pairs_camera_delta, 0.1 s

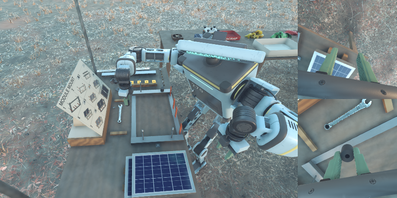R -138 15 1001, 1 73 69, 19 -68 71, 27. L 316 221 668, 0 73 68, 31 65 -69, 42. Base. Camera 1643, 0 -73 -69

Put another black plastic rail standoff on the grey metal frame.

R: position x=+12 y=+29 z=-43 rotation rx=-0.2 ry=-0.2 rz=+0.1 grip=-27 | L: position x=+0 y=+0 z=+0 rotation rx=+0.1 ry=+0.0 rz=+0.0 | base forward=+0 left=+0 turn_left=+0.0
